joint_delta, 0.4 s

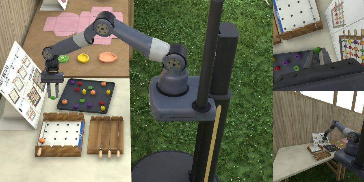R joints 11 72 48 22 66 -111, 665 -44 87, 0 34 -94, 100 0 0, 26. Torso joints 590. Base. Camera 316 1633 1376, -4 -80 -60, -100 3 2

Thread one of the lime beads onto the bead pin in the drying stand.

R513588415671578432474 B500500500
